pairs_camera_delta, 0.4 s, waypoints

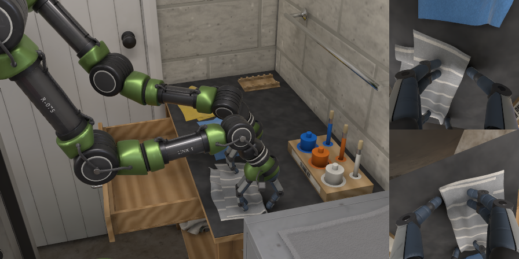R 170 201 1230, -2 86 51, -100 -3 1, 48, tips 0 -33 145, 12 32 147, -12 32 147. L 152 109 1382, -2 86 52, 96 -13 26, 48, tips 0 33 145, 12 -32 146, -12 -32 147. Base. Camera 1649, -5 -85 -53

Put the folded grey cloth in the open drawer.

R: position x=-1 y=+5 z=+3 grip=-1 thumb thumb_x=+0 thumb_y=+0 thumb_z=+0 index index_x=+0 index_y=+0 index_z=+0 middle middle_x=+0 middle_y=+0 middle_z=+0 | L: position x=+0 y=+2 z=+1 grip=-1 thumb thumb_x=+0 thumb_y=+1 thumb_z=+0 index index_x=+0 index_y=+0 index_z=+0 middle middle_x=+0 middle_y=+0 middle_z=+0 | base forward=+0 left=+0 turn_left=+0.0
